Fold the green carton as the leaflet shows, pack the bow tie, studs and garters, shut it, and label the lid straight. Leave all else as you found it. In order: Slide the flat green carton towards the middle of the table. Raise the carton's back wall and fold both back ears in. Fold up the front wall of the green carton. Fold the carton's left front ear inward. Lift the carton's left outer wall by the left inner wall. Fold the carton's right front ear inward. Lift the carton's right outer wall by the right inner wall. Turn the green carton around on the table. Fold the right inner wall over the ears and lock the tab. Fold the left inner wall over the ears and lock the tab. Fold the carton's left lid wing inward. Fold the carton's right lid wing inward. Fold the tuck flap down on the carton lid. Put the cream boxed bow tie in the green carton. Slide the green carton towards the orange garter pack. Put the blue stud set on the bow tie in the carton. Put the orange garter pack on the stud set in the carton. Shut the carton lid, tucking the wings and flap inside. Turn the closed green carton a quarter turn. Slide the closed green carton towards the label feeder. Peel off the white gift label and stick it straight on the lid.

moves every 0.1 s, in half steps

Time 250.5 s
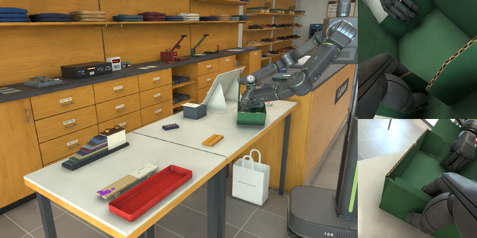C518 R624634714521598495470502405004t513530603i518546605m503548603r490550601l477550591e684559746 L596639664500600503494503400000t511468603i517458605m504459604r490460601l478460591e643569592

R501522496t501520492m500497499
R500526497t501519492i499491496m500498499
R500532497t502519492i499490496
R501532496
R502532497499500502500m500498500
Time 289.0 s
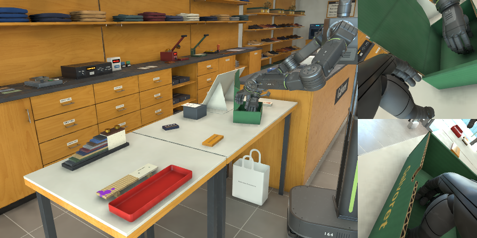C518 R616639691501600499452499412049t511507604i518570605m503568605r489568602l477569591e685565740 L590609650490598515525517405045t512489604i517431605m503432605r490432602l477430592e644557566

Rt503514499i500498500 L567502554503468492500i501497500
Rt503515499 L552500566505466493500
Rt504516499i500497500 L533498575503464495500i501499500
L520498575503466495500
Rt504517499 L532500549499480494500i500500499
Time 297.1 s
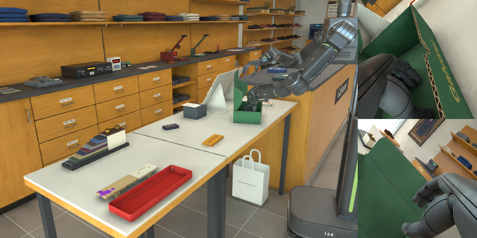C518 R608574712456590497410456495035t513515605i518563605m504563605r489564602l477565591e706562759 L612639689500600501494501400044t512491604i518435605m504433605r489432602l477430592e643572605

R413446488500534524500
R414468493501532523500
R433500497502524518500
R456526501502514514500
R476548503504506512500
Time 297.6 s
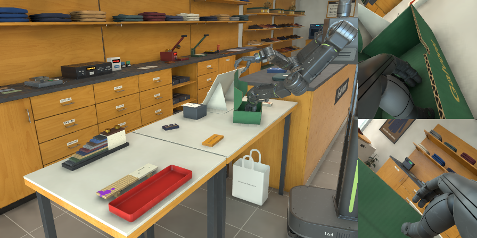C518 R593568711444583507418444512035t513515605i518563605m504563605r489564602l477565591e695567746 L612639689500600501494501400044t512490604i518435605m504433605r489432602l477430592e643572605

R486554502503502510500e516520484
R493544503e513514492
hold
hold
hold
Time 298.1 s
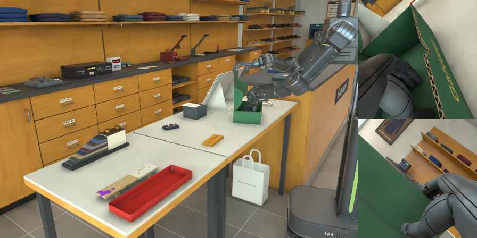C518 R591575711441580509421440512035t513515605i518563605m504563605r489564602l477565591e697570744 L612639689500600501494501400044t512490604i518435605m504433605r489432602l477430592e643572605

hold
hold
Rt500506500i500495500m500495500r500495500l500494500
hold
Rt500506500m500495500r500495500l500494500
Rt500505500i500495500m500495500r500495500l500495500
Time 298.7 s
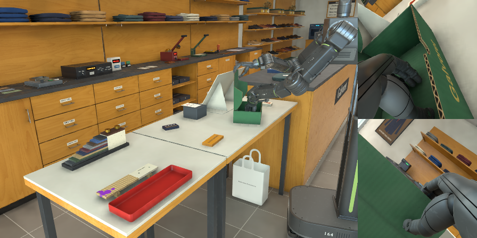C518 R591575711441580509421440512024t513521605i518558605m504558605r489558602l477559591e697570745 L612639689500600501494501400044t512490604i518435605m504433605r489432602l477430592e643572605

Rt500505500i500495500m500495500r500495500l500495500
Rt500505500m500495500r500495500l500495500
Rt500505500i500495500m500495500r500495500l500495500
Rt500505500i500495500m500495500r500495500l500495500
Rt500506500i500497500m500495500r500495500l500495500
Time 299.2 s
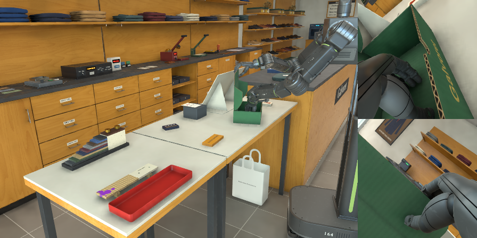C518 R591575711441580509421440512012t513527605i518552606m504550605r489551602l476551591e697570745 L612639689500600501494501400044t512490604i518435605m504433605r489432602l477430592e643572605

Rt500500499i500501500m500495500r500495500l500495500
Rm500495500r500495500l500495500
Rm500495500r500495500l500495500
Rt500503500i500499500m500499500l501500500
Rt501520494i500490497m500497498l501499500
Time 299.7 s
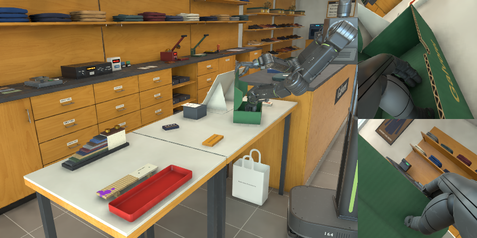C518 R591575711441580509420441512010t513526605i518553605m504545605r489544602l476547592e697570745 L612639689500600501494501400044t512490604i518435605m504433605r489432602l477430592e643572605

Rt504535483i499482492m500493495l501498499
Rt506542472i499477489m500490493
Rt506537475i499483492l501496499
Rm501490494r500499500
Ri500483492m503489494
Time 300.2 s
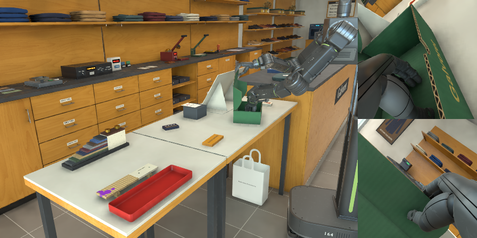C518 R591575711442581509420441511000t514534603i517546603m505543604r489543602l476546591e697570745 L612639689500600501494501400044t512491604i518435605m504433605r489432602l477430592e643572605

Rt505535476l501497499
R501498498500500507500i499484492l501497499
R506498499501500516500
R510498497502500526500
R512496496504500529500
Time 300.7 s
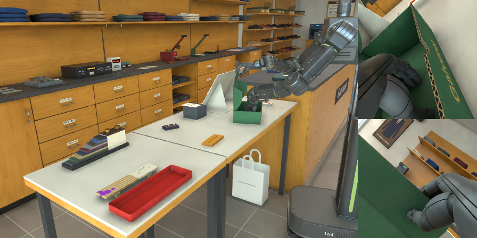C518 R592575711437578509423437511000t514533603i519545603m504542604r489543602l477545591e699572744 L612639689500600501494501400044t512491604i518435605m504433605r489432602l477430592e643572605

R513496495504502532500
R515496496505502535500
R515500496505502538500
R518506495506500543500
R521514495506500543500t505537475i498486493l500497499e556546441
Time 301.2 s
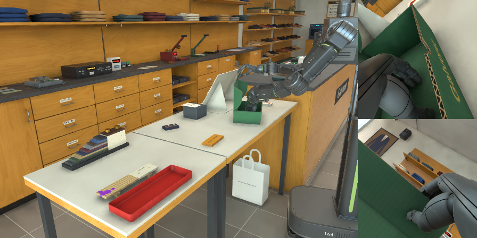C518 R594575710420559512441419509000t514532603i519545603m504542604r489543602l477546591e708578739 L612639689500600501494501400044t512491604i518435605m504433605r489432602l477430592e643572605

R527520492506500541500e557542440
R529526491505500535500e551534445
R530534492503500531500e543526457
R523542494500500527500t505536476m500489493r501495497
R518548495501500523500
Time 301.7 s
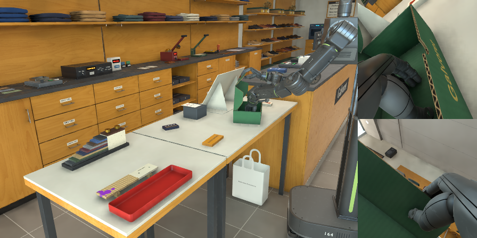C518 R600579708409540513461408505000t513537602i516546604m505545605r489544602l476546592e717585730 L612639688500600501494501400043t511489604i517434605m504433605r489432602l477430592e643572605

R510546497500500517500t505532478i501483491m500486491r502492496l501495499
R501538498499500512500
R497526500
hold
Ri500485493l499499500
